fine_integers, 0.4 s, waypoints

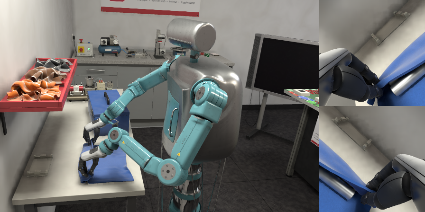R 497 -154 40, 13 1 -99, 99 -1 13, 0, tips 15 37 126, 20 52 126, 3 50 125. L 501 105 40, 13 0 -99, -99 1 -13, 0, tips 15 -39 125, 22 -53 126, 4 -52 126. Base. Camera 441 1133 768, -21 -91 -37, -98 20 6
49746,-15400,4031,21686,21465,1459,0,1483,3679,12551,2047,5151,12589,343,5020,12530,50065,10547,4011,-21424,21631,-1371,0,1542,-3903,12540,2165,-5333,12634,445,-5167,12585,0,0,0

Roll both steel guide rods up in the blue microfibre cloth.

49557,-15453,4031,21623,21420,1421,0,1723,5840,11837,1948,3631,12015,420,4465,12226,49827,10537,3996,-21402,21621,-1378,0,1718,-5845,11847,2047,-4040,12113,474,-4543,12276,-21,0,0
